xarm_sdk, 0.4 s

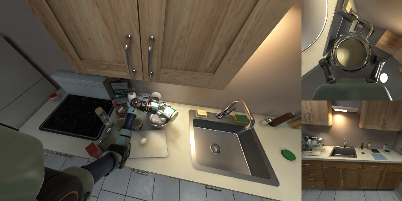R 243 468 212, 95 12 -29, 20 47 86, 83. Base. Camera 188 74 825, -10 60 -79, 99 16 0
arm.set_servo_cartesian([242.8, 468.0, 211.5, 108.4, 24.9, 105.2])
arm.set_gripper_position(734)
base.move(0.0, 0.0, 0.0)

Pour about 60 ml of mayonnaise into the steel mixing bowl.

arm.set_servo_cartesian([233.4, 475.2, 214.4, 94.8, 37.5, 98.1])
arm.set_gripper_position(513)
